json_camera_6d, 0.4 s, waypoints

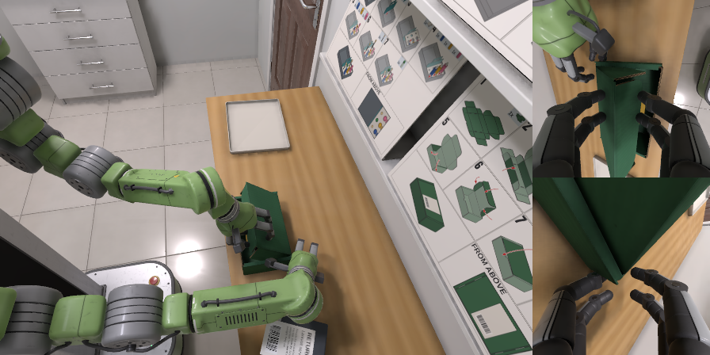R 104 218 861, 16 -8 98, 23 -97 -11, 26, tips 18 -21 147, 18 21 146, -18 21 146, -18 -21 147. L -27 146 800, 37 48 79, -91 35 22, 44, tips 18 30 147, 18 -30 147, -18 -30 147, -18 31 147. Base. Camera 862, 4 -59 -81
{"right": {"position": [0.104, 0.218, 0.861], "rotation": [-0.960, -0.245, 0.135, 0.230, -0.966, -0.114], "gripper": 0.026, "thumb": [0.018, -0.021, 0.147], "index": [0.018, 0.021, 0.146], "middle": [-0.018, 0.021, 0.146], "ring": [-0.018, -0.021, 0.147]}, "left": {"position": [-0.027, 0.146, 0.800], "rotation": [0.174, 0.802, -0.571, -0.911, 0.352, 0.217], "gripper": 0.044, "thumb": [0.018, 0.030, 0.147], "index": [0.018, -0.030, 0.147], "middle": [-0.018, -0.030, 0.147], "ring": [-0.018, 0.031, 0.147]}, "base": [0.000, 0.000, 0.000]}

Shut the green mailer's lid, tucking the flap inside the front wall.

{"right": {"position": [0.104, 0.218, 0.861], "rotation": [-0.960, -0.245, 0.135, 0.231, -0.966, -0.114], "gripper": 0.026, "thumb": [0.018, -0.020, 0.147], "index": [0.018, 0.020, 0.146], "middle": [-0.018, 0.021, 0.146], "ring": [-0.018, -0.021, 0.146]}, "left": {"position": [-0.023, 0.158, 0.820], "rotation": [0.174, 0.803, -0.571, -0.912, 0.349, 0.214], "gripper": 0.044, "thumb": [0.018, 0.031, 0.147], "index": [0.018, -0.030, 0.146], "middle": [-0.018, -0.030, 0.147], "ring": [-0.018, 0.030, 0.147]}, "base": [0.000, 0.000, 0.000]}
